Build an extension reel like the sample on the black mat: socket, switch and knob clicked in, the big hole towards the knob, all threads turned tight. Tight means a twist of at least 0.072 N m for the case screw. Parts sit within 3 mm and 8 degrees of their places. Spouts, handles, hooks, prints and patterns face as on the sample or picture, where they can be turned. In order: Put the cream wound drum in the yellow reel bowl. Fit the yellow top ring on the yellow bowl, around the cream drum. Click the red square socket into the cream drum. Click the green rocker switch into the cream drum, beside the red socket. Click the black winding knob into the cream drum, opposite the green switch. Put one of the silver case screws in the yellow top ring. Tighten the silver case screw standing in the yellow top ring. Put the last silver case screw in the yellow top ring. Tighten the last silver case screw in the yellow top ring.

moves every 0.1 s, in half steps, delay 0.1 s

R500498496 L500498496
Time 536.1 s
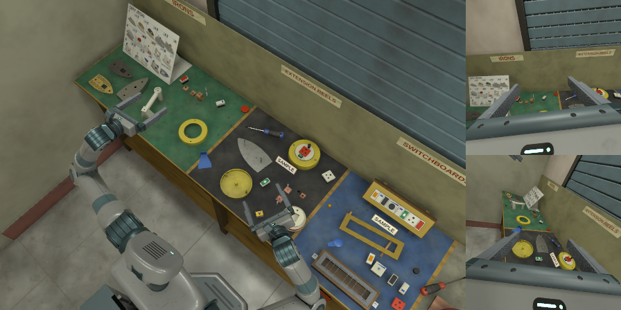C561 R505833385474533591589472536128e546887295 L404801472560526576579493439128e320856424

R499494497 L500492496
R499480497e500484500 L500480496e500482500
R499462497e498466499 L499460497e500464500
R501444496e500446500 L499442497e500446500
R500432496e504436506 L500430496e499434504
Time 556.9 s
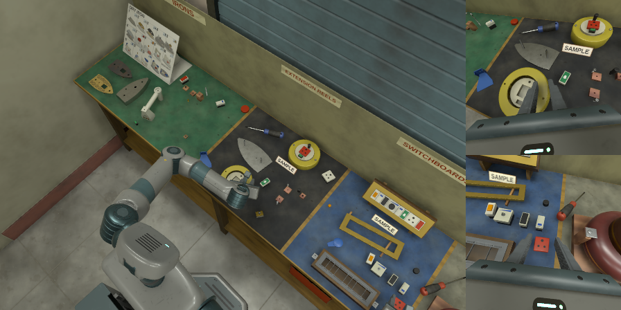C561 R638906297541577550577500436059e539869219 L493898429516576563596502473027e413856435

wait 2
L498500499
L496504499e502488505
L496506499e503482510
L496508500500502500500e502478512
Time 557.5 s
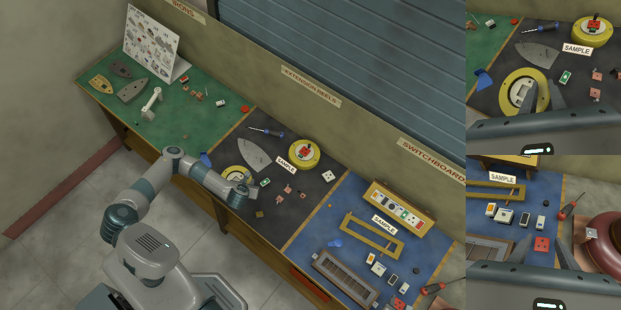C561 R638906297541577550577500436059e539869219 L493899429516576563596502473027e413854436

L497510501e503482510
L498512499e503484510
L498512499e505484509
L498512499e505484509
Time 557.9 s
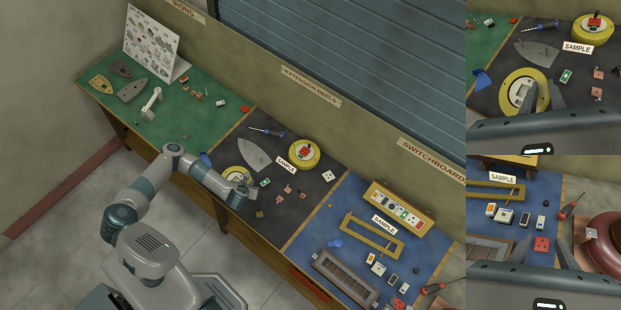C561 R637906297540577550577501436059e539869219 L493901429516576563596502472027e414851437

L498510499e508482507
L496510499e506484507
Le506486507
hold
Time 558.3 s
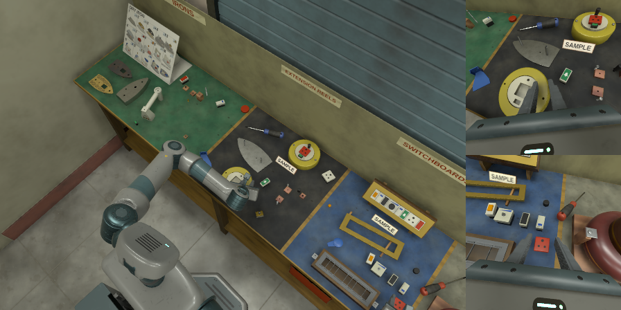C561 R638906297541577550577500436059e539869219 L493903429516576563596502472027e415849438

hold
hold
L497502501500500500510
hold
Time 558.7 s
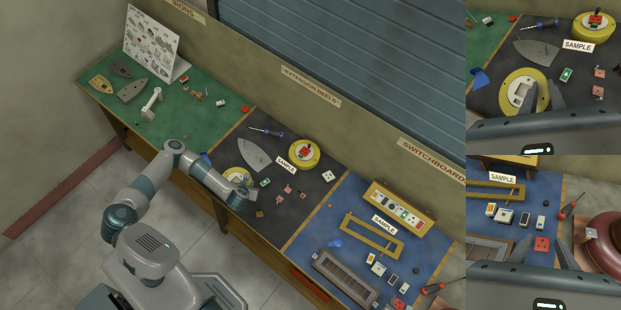C561 R638906297540577550577501436059e539869219 L493903429516576563596502472036e415848439

hold
L496502500
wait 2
R497500501 L496498500e503492503
R497506503 L496490500e506482507
R497516503 L497478501e511462515
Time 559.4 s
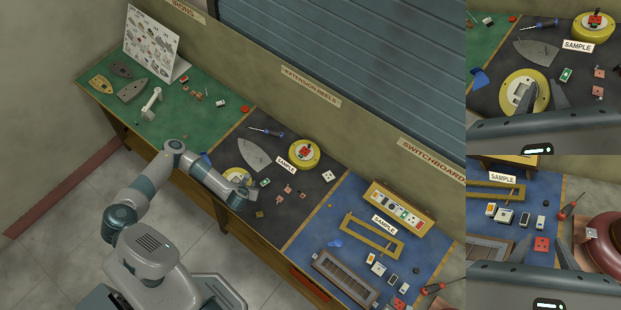C561 R637907297540577550577501436059e539869219 L493902429516576563596502472037e415847439

R497522503 L497464501e516448519
R496520500 L498456499e522436521
R496514500 L498454499e522432521
R496506499 L498462499e519442516
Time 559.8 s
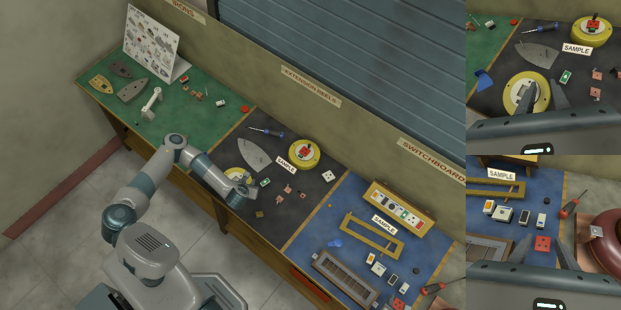C561 R637910298540577550577501436059e538871219 L493896429517576563596502472037e418838442

L498472499e512456513
Le509476506
L497492501
hold
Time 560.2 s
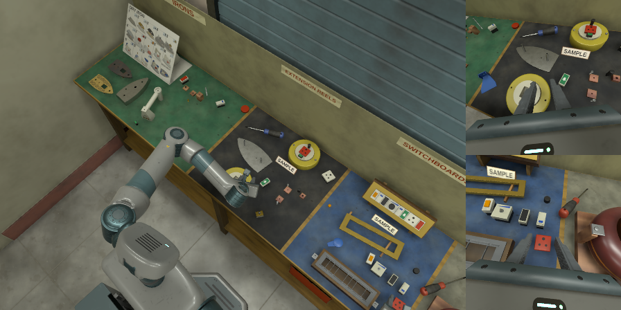C561 R637911297540577550577501436059e538871219 L493893429516576563596502472037e420832444

R497498501501500498460
R497498501501500498460
R497498501500500500460
R497498501500500500490
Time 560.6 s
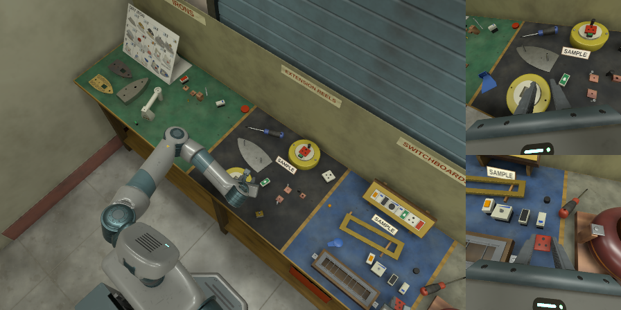C561 R637911297541576550577500436040e538871219 L493893429516576563596502472037e420832444

R497498501500500500490
R498498499500500500490
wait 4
R497492501 L495494502e500488504
R497484501 L490488505e496474511
